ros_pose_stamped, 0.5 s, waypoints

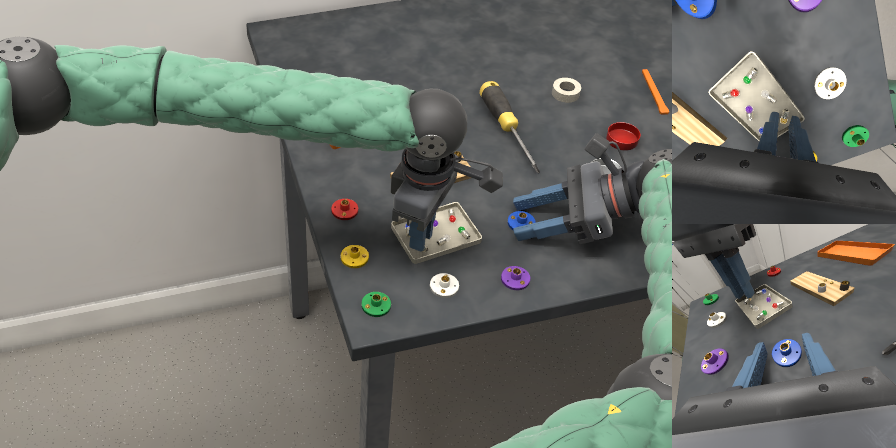R 954 -270 14, -31 84 -45, 94 34 0, 50. L 841 -156 29, 0 0 -100, -100 2 0, 16. Camera -11 -457 1019, 61 31 -73, 45 -89 0
right_pose: {position: {x: 0.9540, y: -0.2701, z: 0.0143}, orientation: {x: -0.489, y: -0.698, z: -0.300, w: 0.429}}
right_gripper: {position: 0.0501}
left_pose: {position: {x: 0.8414, y: -0.1563, z: 0.0291}, orientation: {x: -0.701, y: 0.713, z: -0.001, w: 0.002}}
left_gripper: {position: 0.0159}

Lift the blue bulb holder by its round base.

right_pose: {position: {x: 0.9542, y: -0.2707, z: 0.0143}, orientation: {x: -0.488, y: -0.698, z: -0.300, w: 0.430}}
right_gripper: {position: 0.0101}
left_pose: {position: {x: 0.8433, y: -0.1571, z: 0.0187}, orientation: {x: -0.705, y: 0.710, z: 0.001, w: -0.002}}
